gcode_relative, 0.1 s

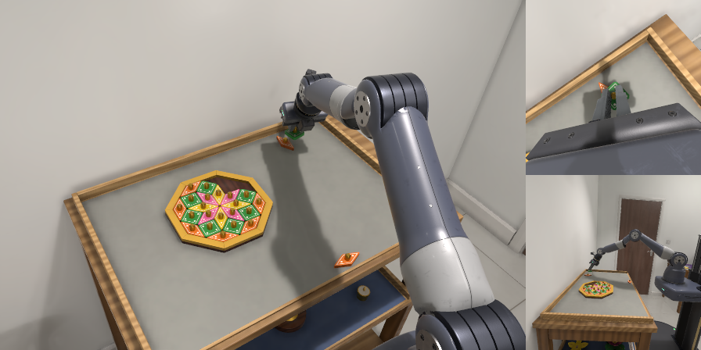R 770 -233 75, 51 -17 -84, -31 -95 0, 12. Base. Camera -41 414 831, 61 -41 -67, -53 -85 4

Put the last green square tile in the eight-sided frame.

G91 G1 X-6.4 Y22.9 Z0.5 A-0.1 B-0.1 C-1.0 S7.9
